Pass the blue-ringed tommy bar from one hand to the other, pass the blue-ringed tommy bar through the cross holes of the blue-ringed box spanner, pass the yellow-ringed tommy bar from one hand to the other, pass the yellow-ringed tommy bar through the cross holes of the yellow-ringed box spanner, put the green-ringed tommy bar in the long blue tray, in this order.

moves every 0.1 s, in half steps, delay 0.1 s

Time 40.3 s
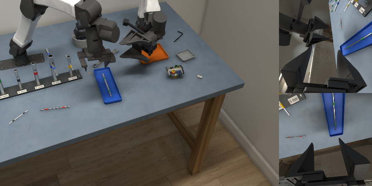C545 R467713493507598482594499534075 L491705514433513427502599516075

done
